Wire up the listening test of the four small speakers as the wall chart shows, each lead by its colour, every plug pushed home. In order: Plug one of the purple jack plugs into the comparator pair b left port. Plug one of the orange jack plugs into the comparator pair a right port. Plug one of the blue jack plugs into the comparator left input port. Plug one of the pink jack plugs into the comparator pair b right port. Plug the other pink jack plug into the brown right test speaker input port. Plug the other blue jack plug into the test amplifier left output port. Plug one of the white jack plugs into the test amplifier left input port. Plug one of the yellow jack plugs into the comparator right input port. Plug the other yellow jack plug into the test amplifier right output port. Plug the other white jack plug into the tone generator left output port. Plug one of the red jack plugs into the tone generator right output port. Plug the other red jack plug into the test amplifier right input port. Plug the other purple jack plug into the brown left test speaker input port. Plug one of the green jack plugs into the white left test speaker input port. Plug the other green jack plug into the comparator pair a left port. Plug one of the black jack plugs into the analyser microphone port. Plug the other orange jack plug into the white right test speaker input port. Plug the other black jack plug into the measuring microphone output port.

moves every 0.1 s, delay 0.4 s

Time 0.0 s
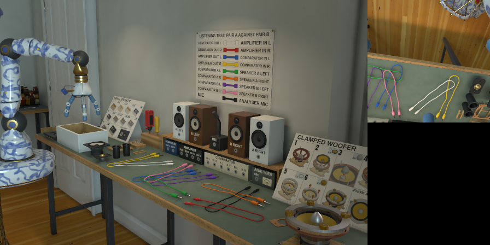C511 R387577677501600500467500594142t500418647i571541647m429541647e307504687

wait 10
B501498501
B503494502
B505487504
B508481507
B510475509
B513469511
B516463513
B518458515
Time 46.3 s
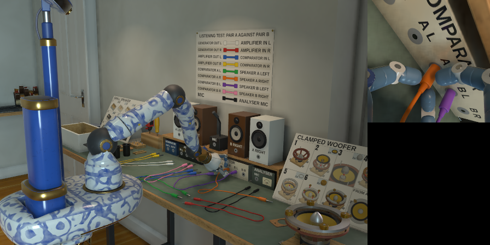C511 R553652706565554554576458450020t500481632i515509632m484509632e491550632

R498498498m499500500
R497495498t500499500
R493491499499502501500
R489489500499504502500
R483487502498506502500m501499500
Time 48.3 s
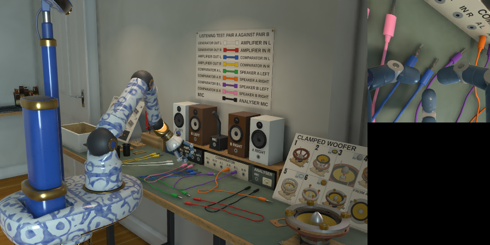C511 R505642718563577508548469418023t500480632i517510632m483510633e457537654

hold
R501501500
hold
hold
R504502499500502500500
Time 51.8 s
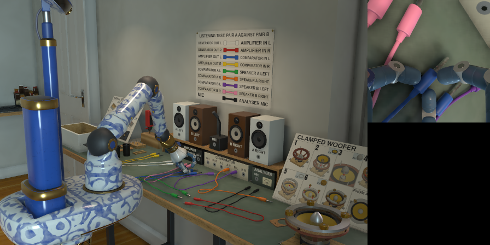C511 R509657720556579525572469438022t500481632i517510632m483510633e462543655

hold
R500501500t500499500
R500502500
hold
hold
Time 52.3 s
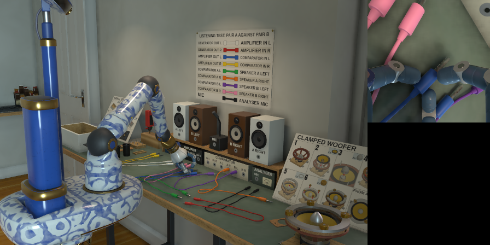C511 R509657720554580526573470439023t500481633i517510632m483510633e463543655

Rt500502500i498499500m502498500
Rt500505500i496497500m504497500
hold
Rt500504500i496497500m504498500
Rt500499500i496498500m500500499
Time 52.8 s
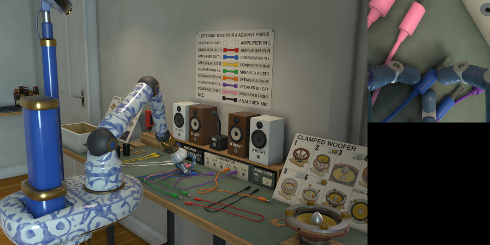C511 R509658720554580526573470439023t500481633i517510632m483510633e463543655

Ri496498500
Rt500502499i497499499m503498498
Rt500505498i496498497m506496497
hold
hold
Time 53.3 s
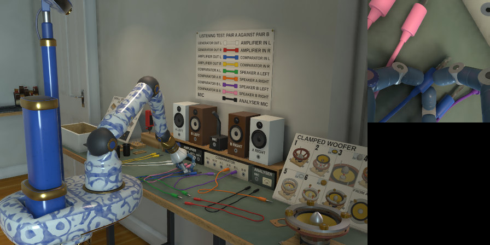C511 R509658720554580526573470439015t500484633i512507633m486508633e463543655

hold
hold
R501498500t500505497i496498498m507494495
R501494500i496497498m508494495
R502488500501498499500i497498499m507494496
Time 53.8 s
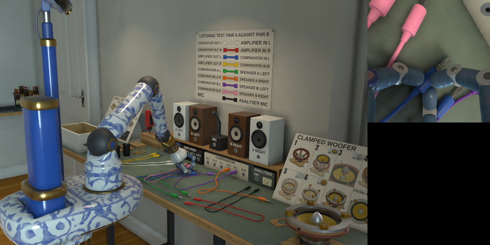C511 R509658720554580526573470439012t500485633i510506631m487509633e463543655

R503484501501496499500t500504497i499499500m505495496
R506485503501494498500m505495496
R508488504501493498500
R512491507501492498500
R516495509502491498500
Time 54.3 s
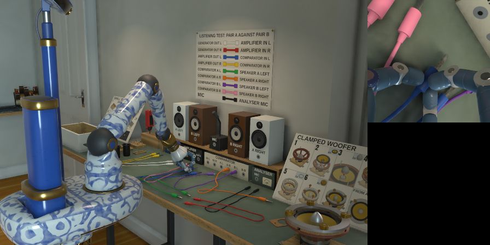C511 R510654720555579527574470440009t500485633i507504629m488509633e463542654

R517501510502491498500
R516506511502492498500
R515508510501494498500
R513508509501496499500t500505497i499500499m506494495
R509505507i499500500m505495496
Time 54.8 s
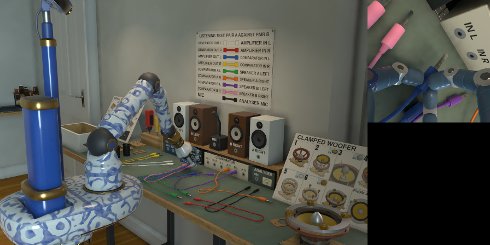C511 R516649724553577537581468451009t500485633i507504629m488509633e464539651

R505502504
R502500502
hold
hold
hold
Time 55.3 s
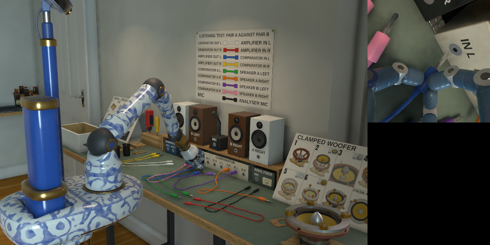C511 R523653729551575542584467457009t500485633i507504629m488509633e469545652

R501499501500501500500
R501498502500502499500
R501498502500503499500
R502498502500504500500
R504498503501503500500
R504498503501502499500
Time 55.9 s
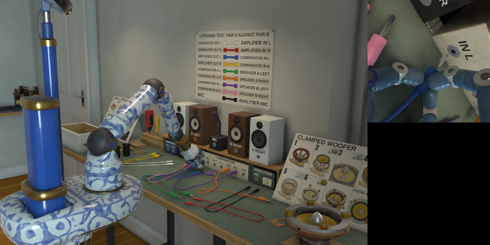C511 R523653730552575542583467456009t500485633i507504629m488509633e469546653

R504499503
R504499503
R504499503
R503500503
R503500502
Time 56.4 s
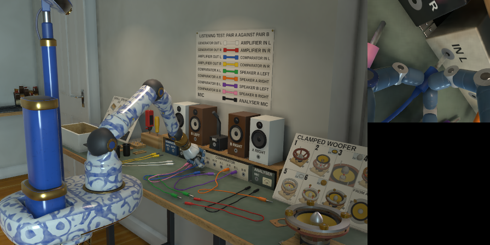C511 R525652731555574540581466451009t500485633i507504629m488509633e468547654

R502500502
hold
hold
hold
R501499499501498498500t500506496i498498498m508493494
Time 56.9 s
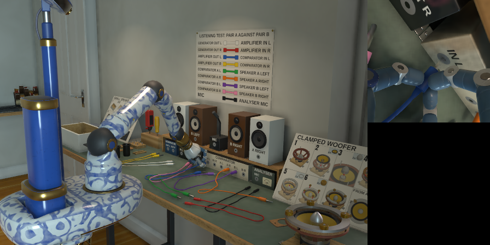C511 R527652732555574539581466451009t500485633i507504629m488509633e468548655

R501499499503496496500t500507496i497498498m508493493e497498501
R501500500504495495500
R502500502504496495500i498499499
R503499503
R504499504501499499500t500508494m510492492
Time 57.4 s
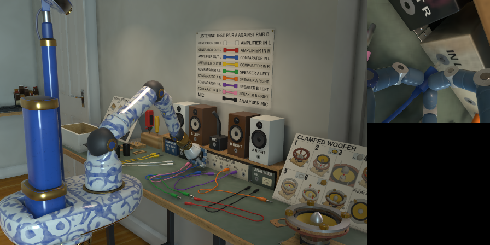C511 R527652732555572541581465453009t500485633i507504629m488509633e468548655

R505499504t500509494i497499499m511491491
R505500504t500510493m512490490
Ri497498499
hold
hold
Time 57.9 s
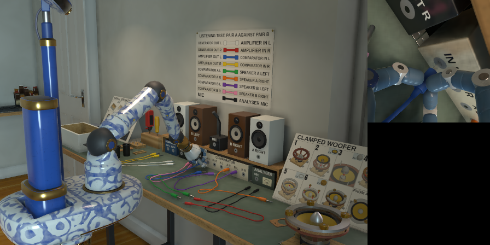C511 R528652734557567547581463455008t500485633i505503628m488509633e470549654

hold
R501499500
Rt500508495i498499500m509492493
R500500500t500503499i499500500m503497498
Rt500499500i501500500m499500500
Rt500498500i501501500m499501500
